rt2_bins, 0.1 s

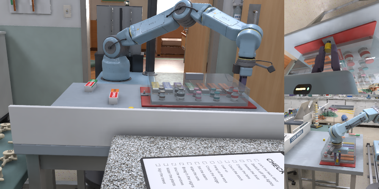R 470 533 906, 0 0 -100, 100 -8 0, 16. Base. Camera 1495 142 1189, -95 0 -30, -1 100 3

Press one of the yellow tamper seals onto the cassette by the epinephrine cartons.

0 128 128 126 128 128 128 230 128 128 128
